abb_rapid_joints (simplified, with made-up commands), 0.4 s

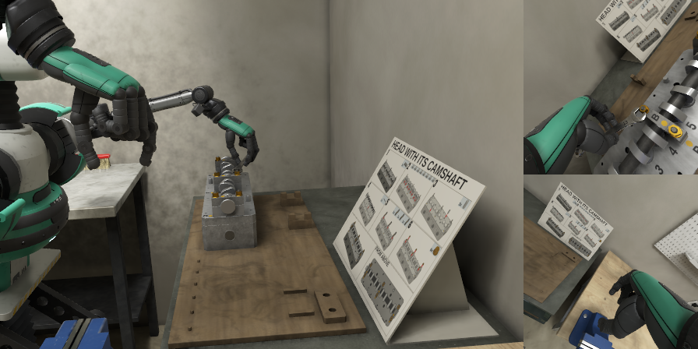R joints 117 88 -52 120 -81 106 -147, 348 -347 1215, 0 0 -100, 100 1 0, 30, tips 15 16 125, 15 78 126, 6 44 74, -10 40 66, -22 39 59. L joints 119 90 -99 101 94 -63 -7, 507 441 1015, 3 5 -100, -95 30 -2, 8, tips 14 -35 124, 23 -58 125, 5 -58 125, -10 -43 56, -22 -42 51. Torso joints 222. Base. Camera 492 -945 1341, 5 97 -26, 100 -6 -5
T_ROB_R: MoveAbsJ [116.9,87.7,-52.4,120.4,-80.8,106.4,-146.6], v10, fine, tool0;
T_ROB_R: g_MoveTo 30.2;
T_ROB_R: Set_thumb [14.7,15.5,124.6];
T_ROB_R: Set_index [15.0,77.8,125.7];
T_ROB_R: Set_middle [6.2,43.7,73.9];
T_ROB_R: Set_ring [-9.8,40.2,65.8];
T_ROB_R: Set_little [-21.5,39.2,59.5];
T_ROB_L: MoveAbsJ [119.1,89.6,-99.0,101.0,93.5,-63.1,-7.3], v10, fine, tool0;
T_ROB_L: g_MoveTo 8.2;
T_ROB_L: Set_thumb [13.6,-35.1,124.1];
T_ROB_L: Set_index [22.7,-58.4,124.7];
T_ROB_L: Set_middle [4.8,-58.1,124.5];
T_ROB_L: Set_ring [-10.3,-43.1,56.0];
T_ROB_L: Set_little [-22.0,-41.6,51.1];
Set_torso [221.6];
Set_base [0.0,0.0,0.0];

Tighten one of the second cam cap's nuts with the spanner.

T_ROB_R: g_MoveTo 30.4;
T_ROB_R: Set_thumb [14.7,15.6,124.6];
T_ROB_R: Set_middle [6.1,44.0,74.1];
T_ROB_R: Set_ring [-9.8,40.2,66.0];
T_ROB_R: Set_little [-21.4,39.3,59.5];
T_ROB_L: MoveAbsJ [118.7,89.2,-99.0,99.9,95.8,-62.5,-10.6], v20, fine, tool0;
T_ROB_L: g_MoveTo 0.2;
T_ROB_L: Set_thumb [15.8,-58.2,115.1];
T_ROB_L: Set_index [21.3,-48.3,120.8];
T_ROB_L: Set_middle [4.9,-46.3,118.7];
T_ROB_L: Set_ring [-10.4,-43.3,55.9];
T_ROB_L: Set_little [-21.6,-41.6,51.1];
Set_base [0.0,0.1,0.0];
